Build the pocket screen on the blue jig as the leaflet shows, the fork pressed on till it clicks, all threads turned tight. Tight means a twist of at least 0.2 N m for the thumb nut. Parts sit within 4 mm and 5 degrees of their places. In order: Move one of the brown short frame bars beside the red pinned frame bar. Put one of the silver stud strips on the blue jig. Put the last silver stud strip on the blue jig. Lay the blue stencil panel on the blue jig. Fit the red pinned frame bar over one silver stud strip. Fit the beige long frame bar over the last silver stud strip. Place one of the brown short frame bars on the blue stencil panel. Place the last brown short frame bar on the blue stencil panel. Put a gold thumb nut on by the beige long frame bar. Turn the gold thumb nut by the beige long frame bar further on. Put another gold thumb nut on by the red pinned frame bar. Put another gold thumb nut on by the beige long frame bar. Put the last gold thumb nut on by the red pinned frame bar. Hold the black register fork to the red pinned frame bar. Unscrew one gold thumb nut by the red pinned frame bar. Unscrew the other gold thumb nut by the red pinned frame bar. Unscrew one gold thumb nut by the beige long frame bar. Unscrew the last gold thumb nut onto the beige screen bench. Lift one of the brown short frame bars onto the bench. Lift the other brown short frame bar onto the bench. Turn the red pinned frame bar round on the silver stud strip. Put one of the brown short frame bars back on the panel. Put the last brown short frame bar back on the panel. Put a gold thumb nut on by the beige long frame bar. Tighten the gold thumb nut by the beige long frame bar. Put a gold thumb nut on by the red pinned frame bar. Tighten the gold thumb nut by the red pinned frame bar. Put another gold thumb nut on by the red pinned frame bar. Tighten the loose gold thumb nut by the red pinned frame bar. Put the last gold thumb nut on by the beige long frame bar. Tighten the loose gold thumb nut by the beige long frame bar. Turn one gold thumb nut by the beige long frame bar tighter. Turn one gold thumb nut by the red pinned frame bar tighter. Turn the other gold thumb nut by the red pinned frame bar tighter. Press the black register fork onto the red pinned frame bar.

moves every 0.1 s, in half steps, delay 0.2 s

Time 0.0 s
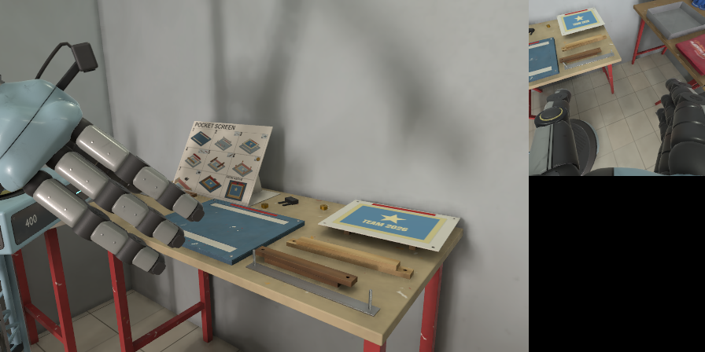C514 R466531355564566538547505412152t500408676i530590678m500590678r470590678e374405397

hold
R500498500
R500490500e500490500
R500480500e500480500
R500468500e500468498
R500462502e500460500
R500452500e500454504
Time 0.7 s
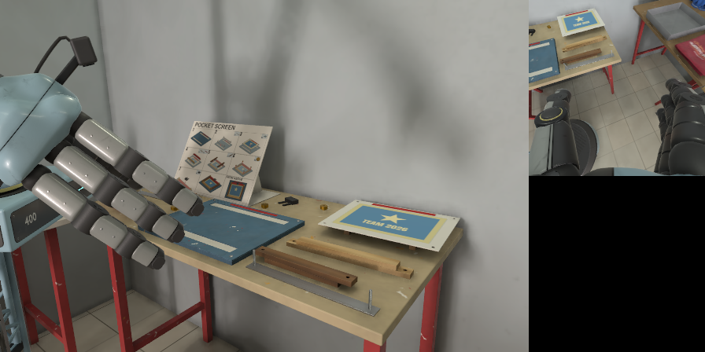C514 R466529355564566538547505412152t500408676i530590678m500590678r470590678e374404398

R500444500e497452508
R500448500e497454506
R500454500e500456502
R500458500e500458500
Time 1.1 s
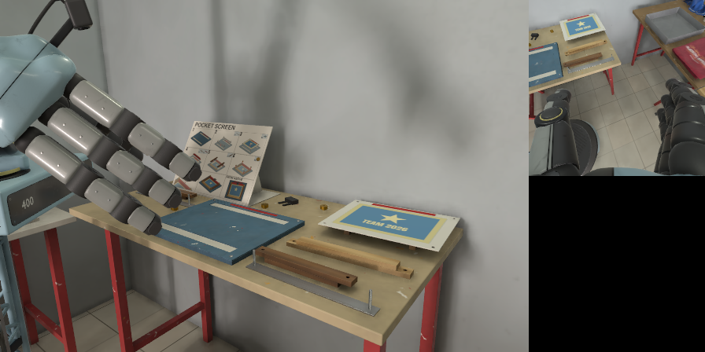C514 R466518355564566538547505412152t500408676i530590678m500590678r470590678e374393399

R500456500e500456500
R500454500e500456500
R500456500e500456500
R500460500e500458498
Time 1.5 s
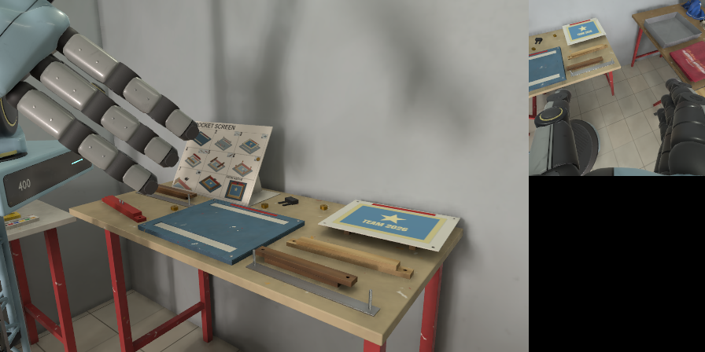C514 R466509355564566538547505412152t500408676i530590678m500590678r470590678e374384399

R500458500e500456500
R500456500e500456500
R500458500e500456498
R500456500e500456498
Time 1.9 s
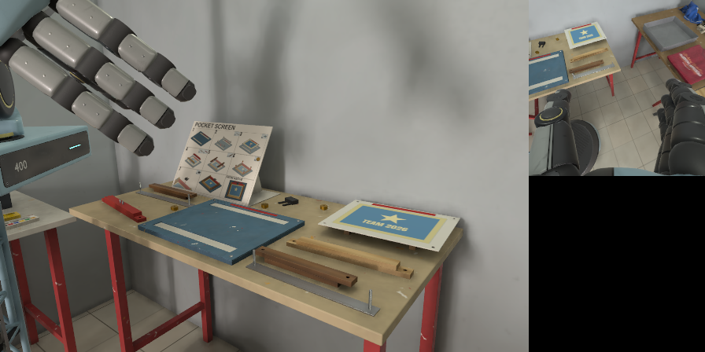C514 R466502355564566538547505412152t500408676i530590678m500590678r470590678e374377399

R500454500e500454500
R500454500e500454502
R500456502e500456500
R500456500e500456500
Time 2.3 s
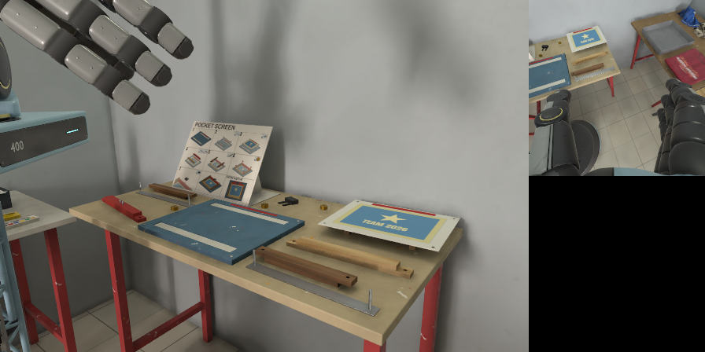C514 R466493355564566538547505412152t500408676i530590678m500590678r470590678e374368399

R500456500e500456500
R500458500e500456498
R500458500e500456498
R500456500e500456500
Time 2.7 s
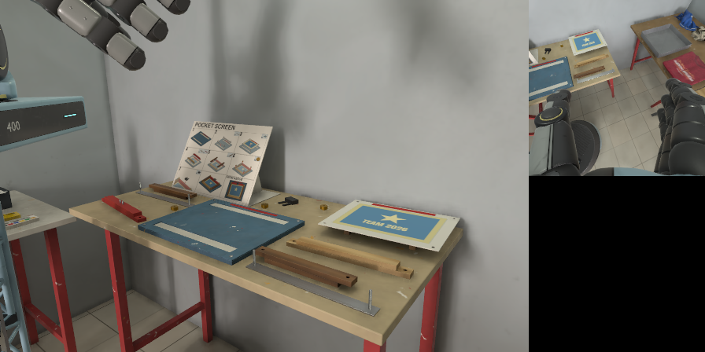C514 R466483355564566538547505412152t500408676i530590678m500590678r470590678e374357399

R500456500e500456500
R500462502e500458496
R500470500e503460490
R500482500e503474492
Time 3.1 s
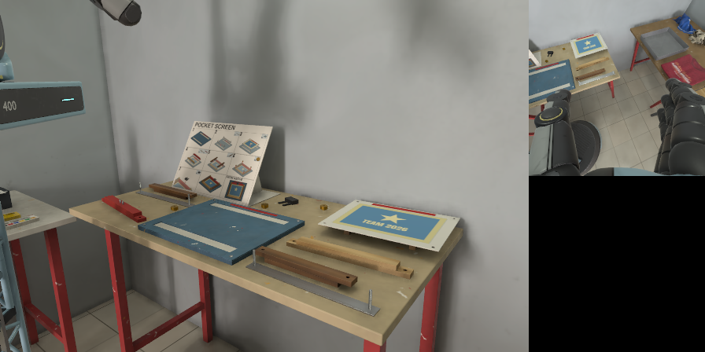C514 R466475355564566538547505412152t500408676i530590678m500590678r470590678e374350399

R500492500
R500498502
hold
hold
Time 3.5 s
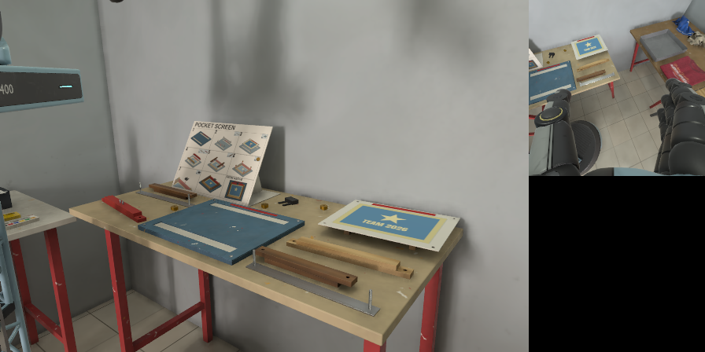C514 R466471355564566538548505412152t500408676i530590678m500590678r470590678e374345397

hold
B500500501
B500500507
B500500519
B500500533
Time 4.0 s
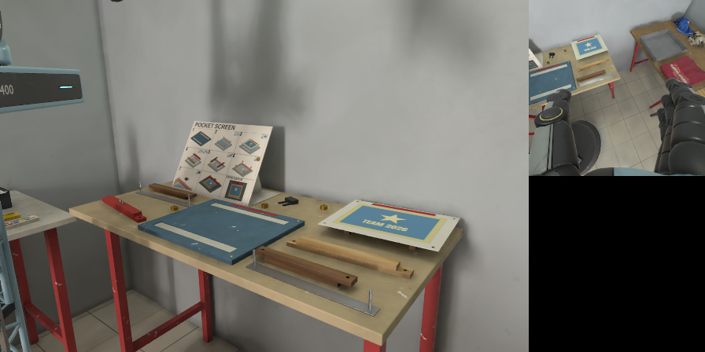C514 R466471355564566538548505412152t500408676i530590678m500590678r470590678e374345397

R502500502 B500500546
B500500557
R502500504 B500500566
B500500572
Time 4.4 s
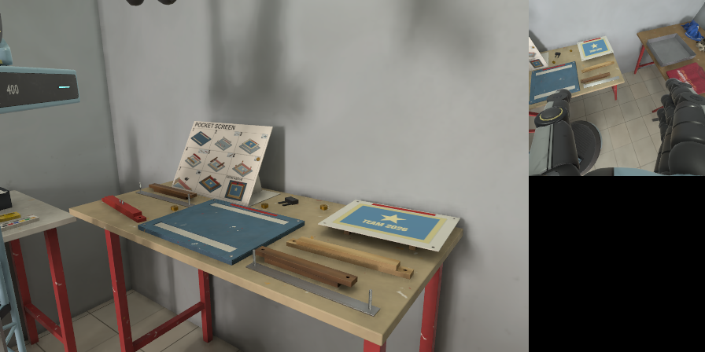C514 R472471365561566544554505416152t500408676i530590678m500590678r470590678e377345400

B500500575
R500498500 B500500575
B500500572
B500500566
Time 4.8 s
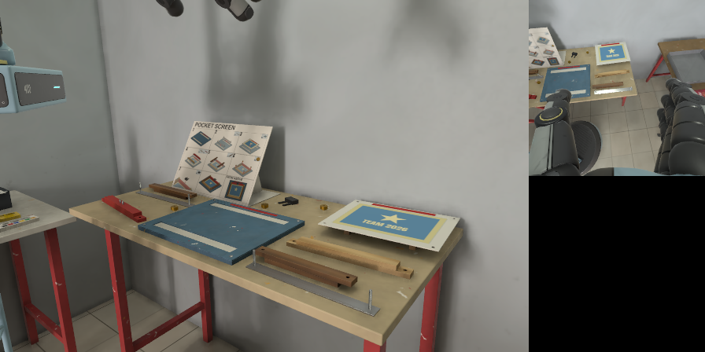C514 R483471392551566555570505429152t500408676i530590678m500590678r470590678e383345407

B500500557
B500500545
B500500532
R498500498 B500500518
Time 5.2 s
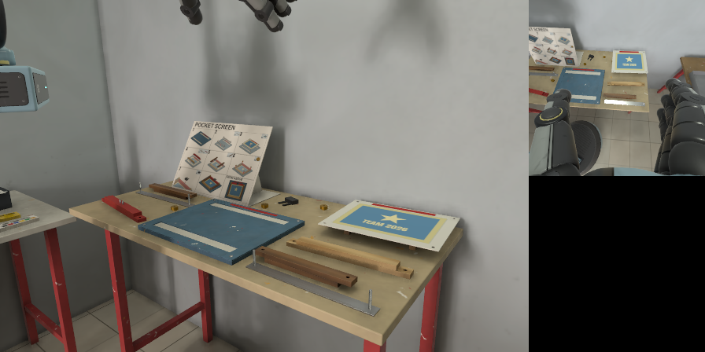C514 R488471418540566563582505443152t500408676i530590678m500590678r470590678e387345415

R498500496
hold
hold
hold
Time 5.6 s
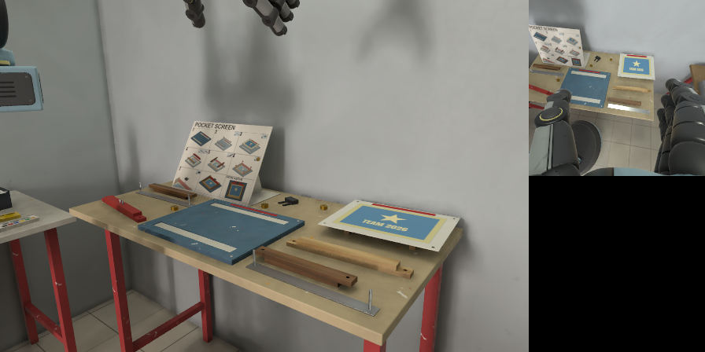C514 R489471427536566565585505448152t500408676i530590678m500590678r470590678e388345417

hold
hold
R500502500
R502504500
R502508500500502502500
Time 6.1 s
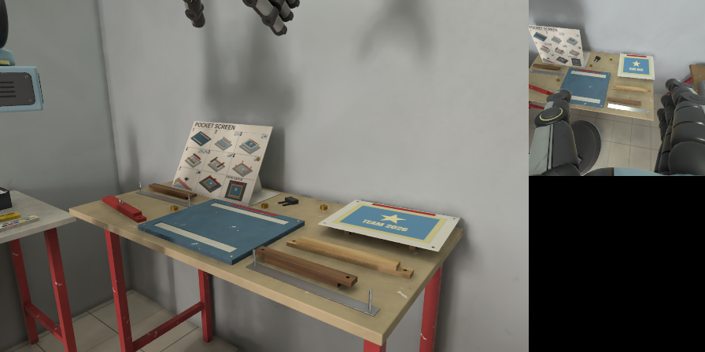C514 R489471427536566566585505448152t500408676i530590678m500590678r470590678e388345417

R504512498
R504516498500502504500
R506520499498504504500
R508524499498504504500
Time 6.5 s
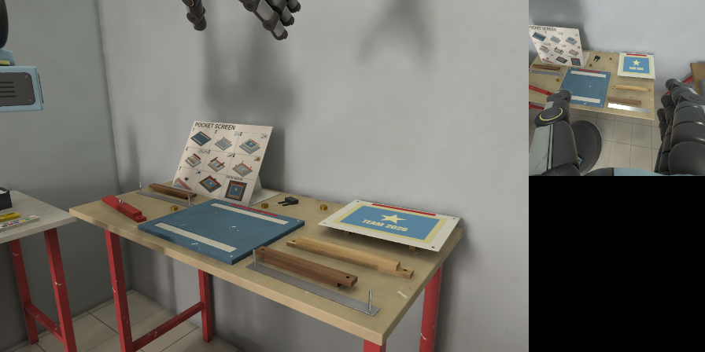C514 R489473427536567565585506447152t500408676i530590678m500590678r470590678e389345417

R508526501498504504500e514508484
R510530499499504506500e515510478
R510534497499506506500e517510478
R510538499497506506500e520512480
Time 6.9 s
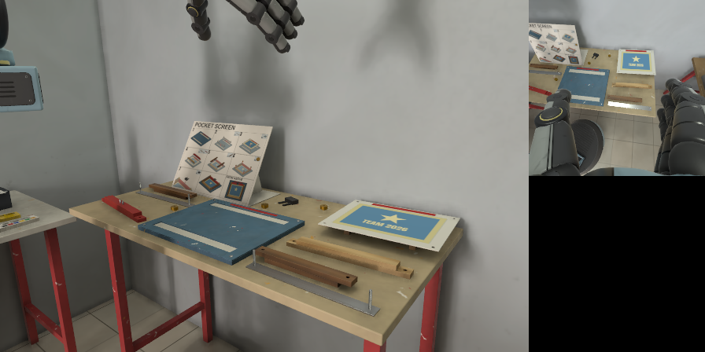C514 R491478427536569563583507445152t500408676i530590678m500590678r470590678e392347414

R510540501497508506500e522512480
R512542501497508508500e523514478
R512546499497508508500e525516477
R512548499497508508500e527518475
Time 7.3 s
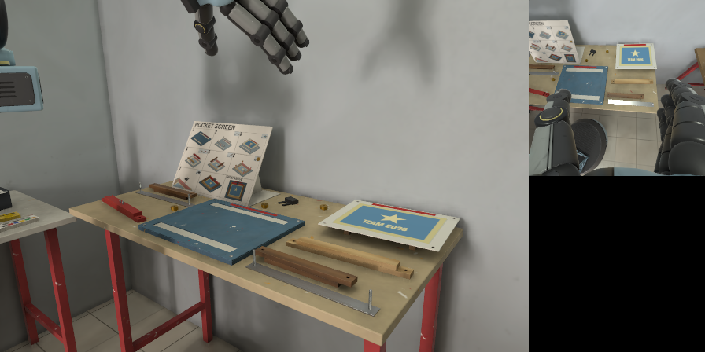C514 R493486426536571561580511441152t500408676i530590678m500590678r470590678e397349410

R510550501497508508500e527518473
R512552503497510508500e528520471
R512554503495510507500e530522469
R512556503495510507500e530524467
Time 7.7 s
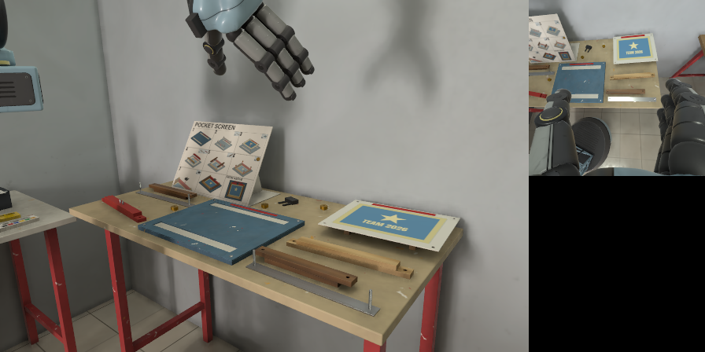C514 R496496426534574558576514437152t500408676i530590678m500590678r470590678e402353404

R510558503497510508500e530528467
R509558505497512508500e530532465
R511558507497512510500e530532465
R511558509497512510500e532532464
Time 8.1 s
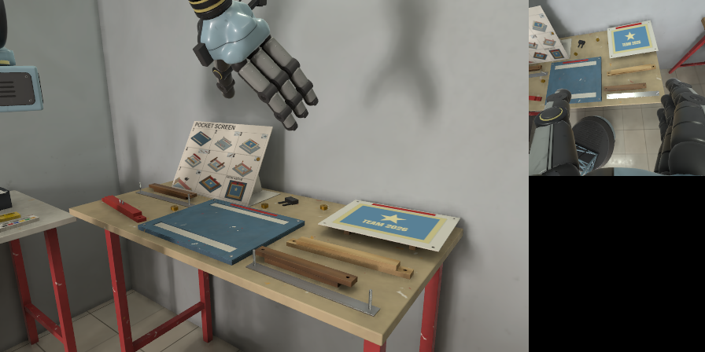C514 R498508427534577554571517431152t500408676i530590678m500590678r470590678e409358397

R509560509497512508500e532536464
R509560509495512507500e531538461
R507558511495512507500e529540459
R509556513497514508500e529542459
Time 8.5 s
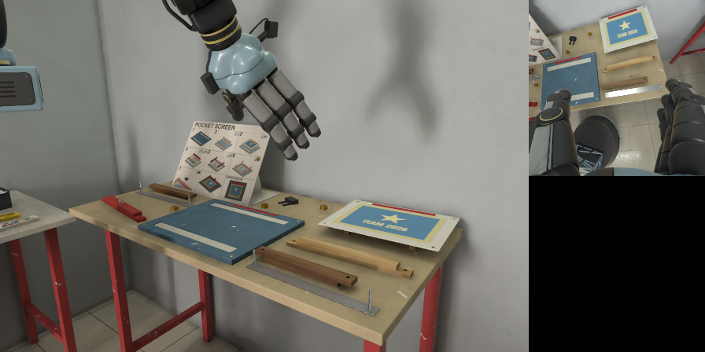C514 R500520429533580550563520425152t500408676i530590678m500590678r470590678e415365390

R508556515497514506500e529546459
R508556515497514506500e529548459
R506554515497516506500e527550459
R506552517497516506500e525552459
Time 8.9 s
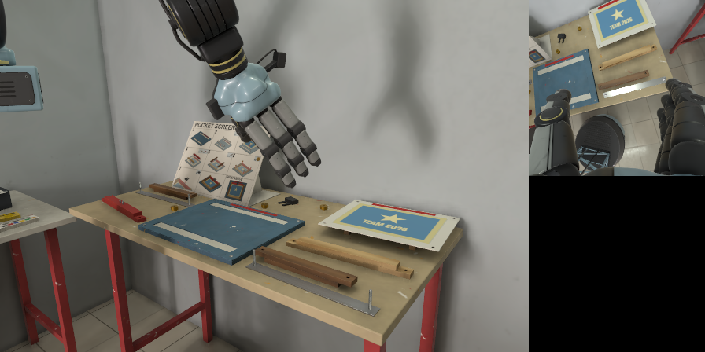C514 R502532431533583545555522420152t500408676i530590678m500590678r470590678e422374382

R506552519497516506500e523556456
R506548519499516506500
R506546519499516506500
R506544519500516504500
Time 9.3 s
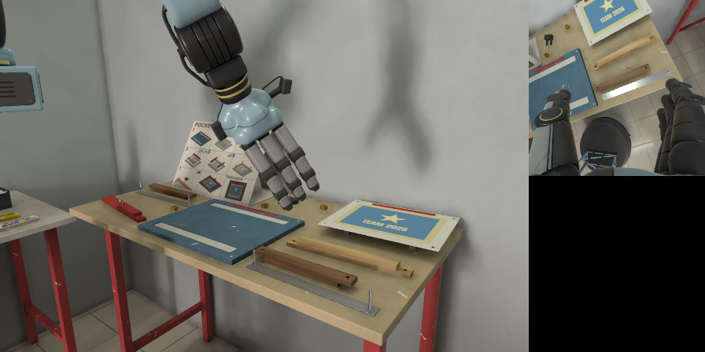C514 R503543435534585540545523414152t500408676i530590678m500590678r470590678e427385374

R506542521498518504500
R506538519498518504500e515566457
R506534521500518504500e516562464
R506532521500518502500e514566463
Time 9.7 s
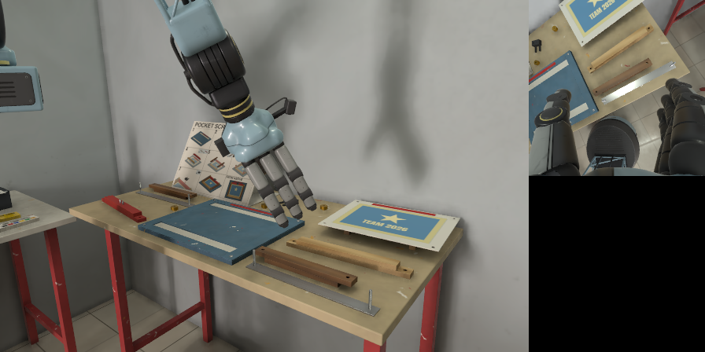C514 R505552439536587535532524408152t500408676i530590678m500590678r470590678e433400364

R506530519500518502500e511570461
R506528519500518502500e510572463
R506526519502520502500e508570467
R506522519502520502500e508570469
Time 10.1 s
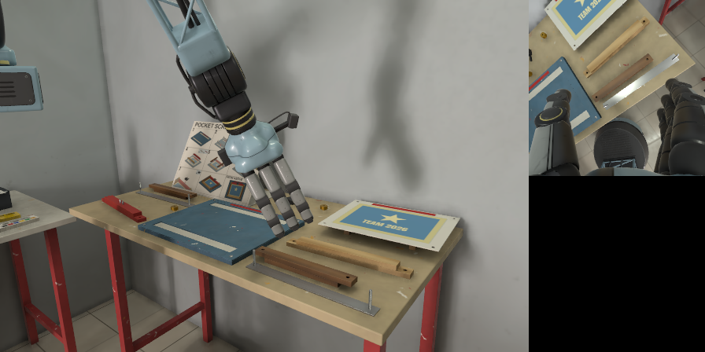C514 R506558442538587531521524405152t500408676i530590678m500590678r470590678e435409359

R506520517502520502500e504570468
R507516513500520502500e503570470
R505516513500520502500e503570474
R505512513500520500500e503568478
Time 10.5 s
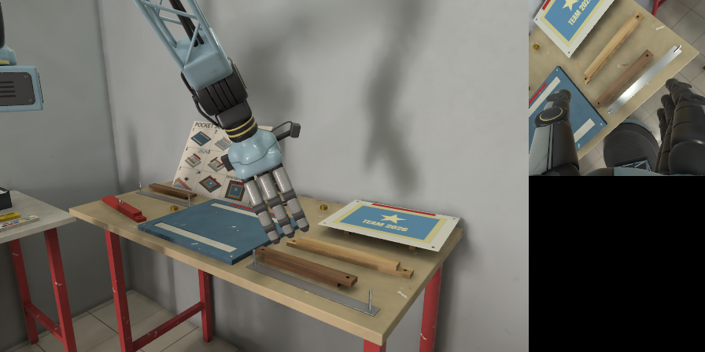C514 R507563445540588526507525404152t500408676i530590678m500590678r470590678e437423353

R505510513502520500500e500568480
R505508509502520502500e498566480
R505508507502520502500e496566479
R505506507502520500500e496562481
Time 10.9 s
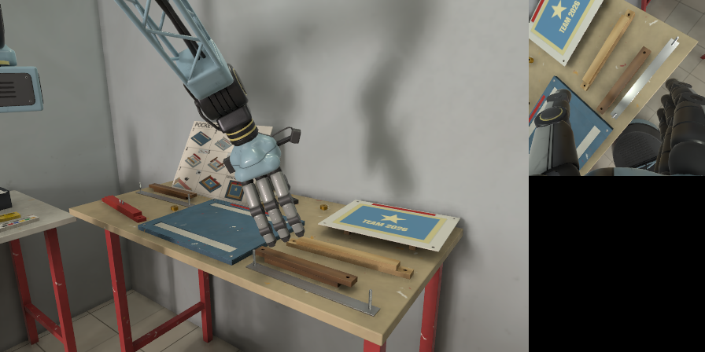C514 R509565448542588521493526404152t500408676i530590678m500590678r470590678e437436348

R503506506502518500500e496562485
R502502504502518502500e495562489
R502502502502518502500e495562491
R502500500500518502500e497554494
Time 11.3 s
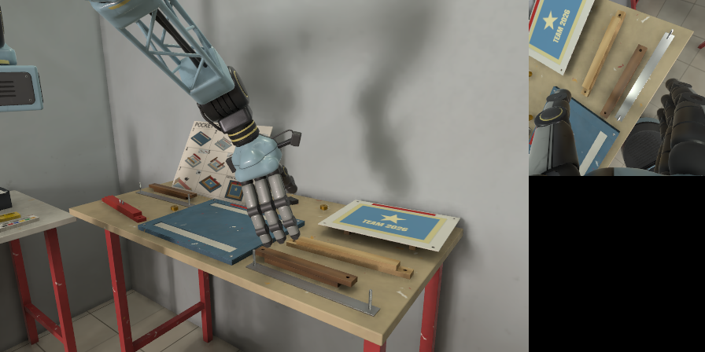C514 R510566449543589516478527406152t500408676i530590678m500590678r470590678e436452344

R502500500500518500500e495550491
R500502500502518500500e495554493
R502500498502518500500e495548495
R500500496500516502500e493546493
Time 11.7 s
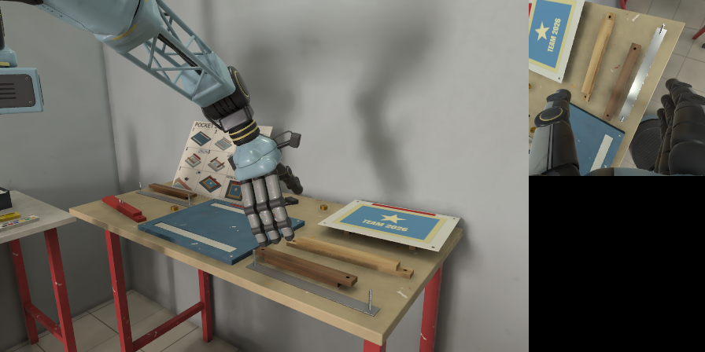C514 R510566448544589511468527409152t500408676i530590678m500590678r470590678e435460343

R500498496500514502500e494542497
R498498496502514502500e492540497
R500498496502514500500e492538497
R500500496500514500500e494534497
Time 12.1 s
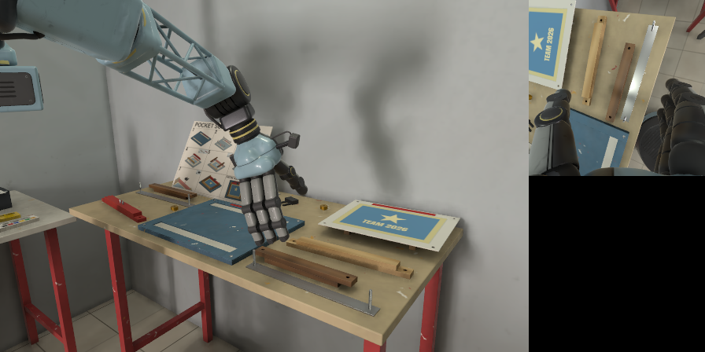C514 R510566447543590507458528414152t500408676i530590678m500590678r470590678e434469342

R498500496500512500500e496532502
R498498498500510502500e496528500
R498498496500510502500e496526500
R498500498500508502500
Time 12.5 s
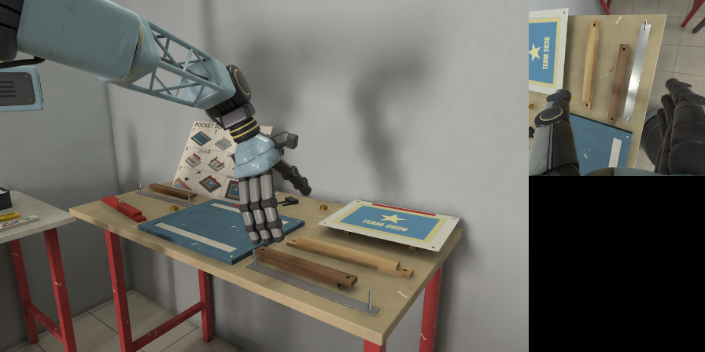C514 R510566446543590504450528418152t500408676i530590678m500590678r470590678e433476341

R498498496500508500500e494522499
R498498498500506500500e494522499
R498500498500506500500e496518500
R500500498500504500500e500508502
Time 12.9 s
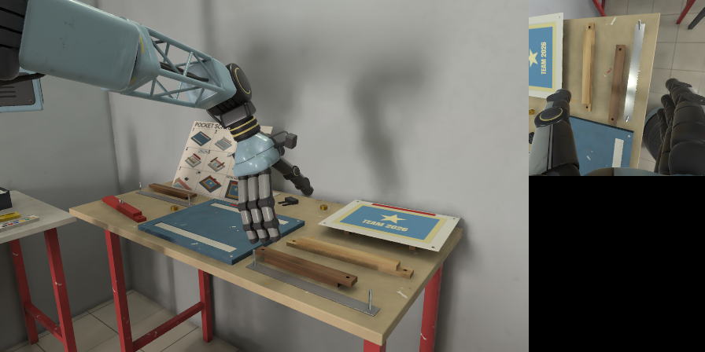C514 R510565446543590502445528421152t500408676i530590678m500590678r470590678e432481341

Re498506500
R500498498500502500500
hold
R500500500
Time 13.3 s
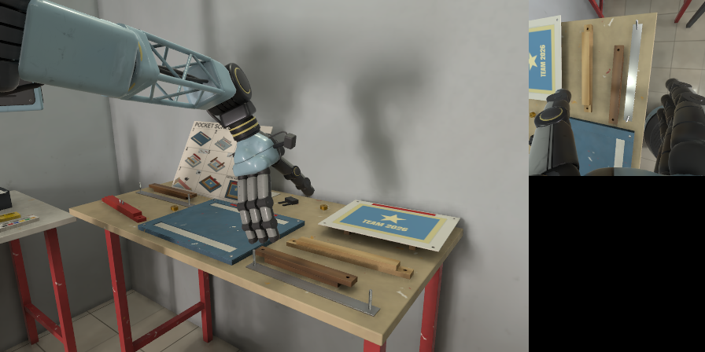C514 R510565445543590501443528423152t500408676i530590678m500590678r470590678e431483341

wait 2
R509504493504506502500t500502500i500497500m500497500r500497500
R518508486505512505500t500506500i500494500m500494500r500494500
R527510477507518505500t500509500i500491500m500491500r500491500
R531512473510524503500t500511500i500490500m500490500r500490500e490528499
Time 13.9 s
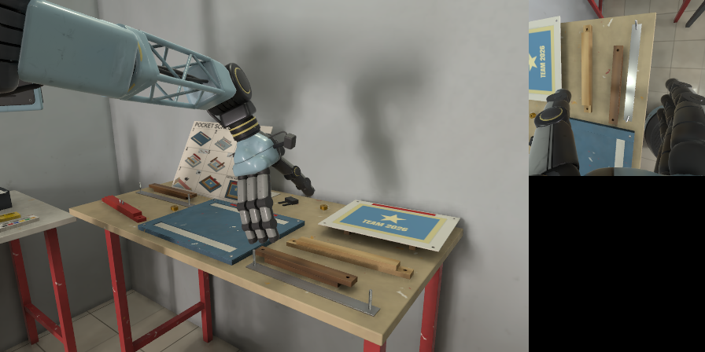C514 R510566445542591501441528424152t500408676i530590678m500590678r470590678e431484341

R536514470512530503500t500510500i500490500m500490500r500490500
R536516468513534506500t500508499i500490499m500490499r500490499
R538514466514538504500t500507499i500490499m500490499r500490499
R538516466514542500500t500506500i500490500m500490500r500490500e487546505
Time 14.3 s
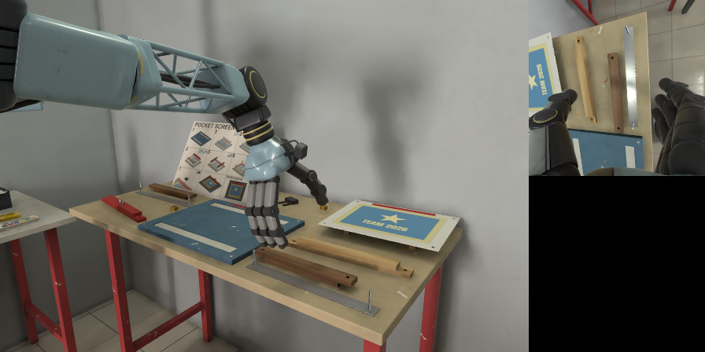C514 R516568440539592501429531437134t500420677i530577679m500577679r470577679e429488341

R536516468514544500500t500507500i500489500m500489500r500489500
R536516470516544500500t500508500i500489500m500489500r500489500
R536514472514544500500t500508500i500488500m500488500r500488500
R534514472514544500500t500509500i500488500m500488500r500488500
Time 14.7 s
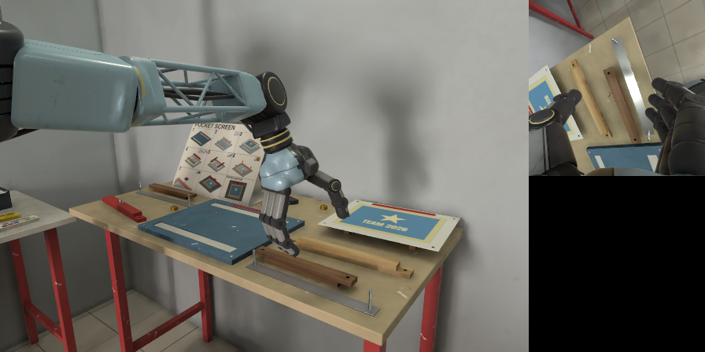C514 R524571433537593500414534463115t500427676i530565678m500565678r470565678e427496342

R534512472514544504500t500509500i500488500m500488500r500488500e500536514
R534512470513542508500t500510500i500488500m500488500r500488500e504534517
R536514472513540512500t500510499i500488500m500488500r500488500
R535514474512540516500t500510499i500488500m500488500r500488500e528492517
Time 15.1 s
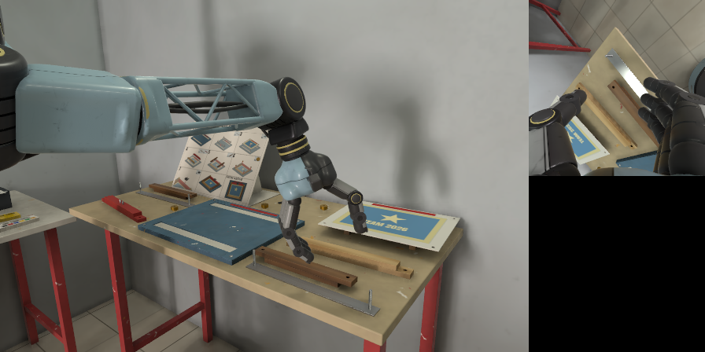C514 R531574427536593498407535495092t500436676i530551678m500551678r470551678e427503344

R534514472512540518500t500510500i500488500m500488500r500488500e540466517
R536510472510540519500t500511500i500488500m500488500r500488500e540472521
R536512470508538521500t500511500i500488500m500488500r500488500
R533514474507536523500t500512500i500494500m500494500r500494500
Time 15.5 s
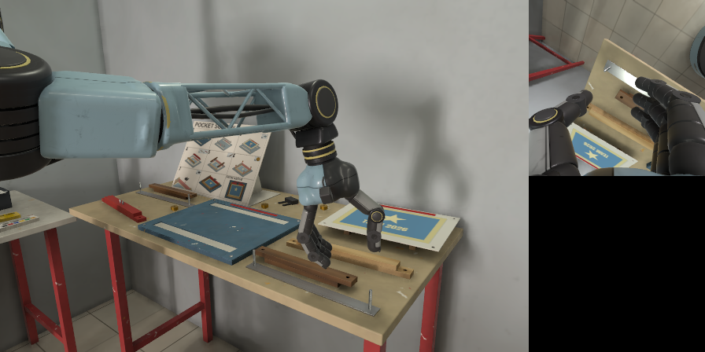C514 R539577420523597499407523529064t500448676i530535678m500535678r470535678e434502349

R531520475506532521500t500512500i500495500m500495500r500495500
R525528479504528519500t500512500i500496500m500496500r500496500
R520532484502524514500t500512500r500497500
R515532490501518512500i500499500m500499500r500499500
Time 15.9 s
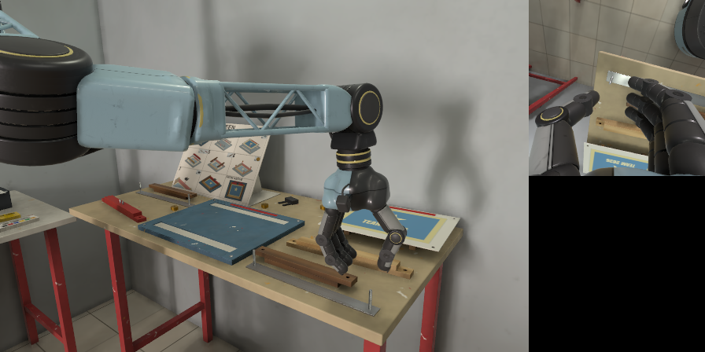C514 R545580415509600500413508549044t500459676i530527678m500527678r470527678e440502355

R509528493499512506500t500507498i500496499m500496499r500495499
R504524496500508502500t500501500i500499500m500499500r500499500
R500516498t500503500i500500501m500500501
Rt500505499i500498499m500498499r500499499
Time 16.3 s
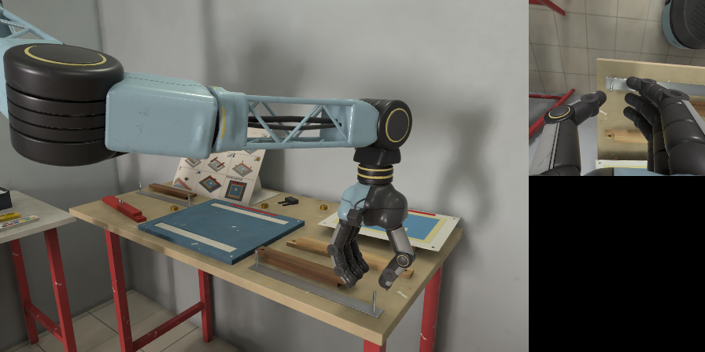C514 R548587413500600500421500561028t500471675i530523678m500523678r470523678e445504361

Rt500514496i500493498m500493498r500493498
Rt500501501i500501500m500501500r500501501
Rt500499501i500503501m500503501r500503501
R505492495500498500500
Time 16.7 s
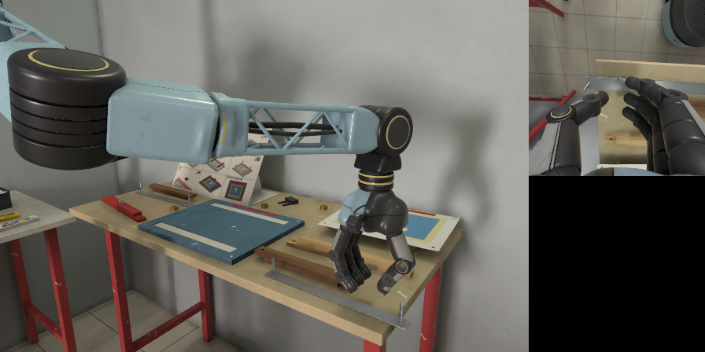C514 R548589413500600500422500562022t500476674i530521677m500521677r470521677e445505361

R514480487500494500500e508492503
R530478471500486500500e513486508
R550488453500474500500e524480517
R554502448498472500500e527482523
